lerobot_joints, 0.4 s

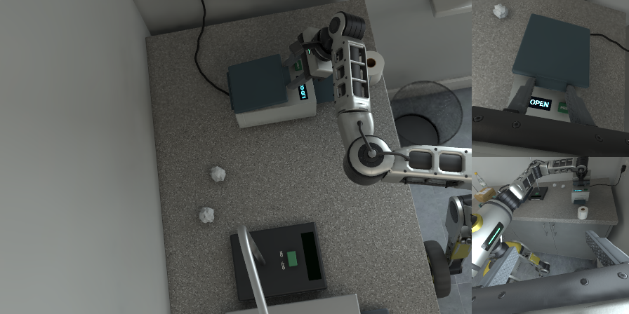R joints 92 40 -47 88 -40 91 -40, 376 -85 1307, -29 83 -48, 94 34 2, 110. L joints 117 81 -114 89 -122 96 94, 400 620 1049, 0 59 -81, 100 0 0, 50. Torso joints 430. Camera -197 686 2277, 32 7 -95, -13 -98 -12
{"right_j1.pos": 92.1, "right_j2.pos": 39.7, "right_j3.pos": -47.1, "right_j4.pos": 88.3, "right_j5.pos": -40.0, "right_j6.pos": 91.0, "right_j7.pos": -39.8, "right_grip.pos": 100, "left_j1.pos": 116.8, "left_j2.pos": 81.0, "left_j3.pos": -114.3, "left_j4.pos": 88.8, "left_j5.pos": -121.8, "left_j6.pos": 95.9, "left_j7.pos": 94.3, "left_grip.pos": 45, "t1.pos": 429.9}

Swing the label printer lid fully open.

{"right_j1.pos": 92.0, "right_j2.pos": 39.8, "right_j3.pos": -47.1, "right_j4.pos": 88.4, "right_j5.pos": -40.0, "right_j6.pos": 91.0, "right_j7.pos": -39.8, "right_grip.pos": 100, "left_j1.pos": 120.2, "left_j2.pos": 80.0, "left_j3.pos": -111.1, "left_j4.pos": 86.3, "left_j5.pos": -127.3, "left_j6.pos": 100.3, "left_j7.pos": 87.9, "left_grip.pos": 41, "t1.pos": 429.9}
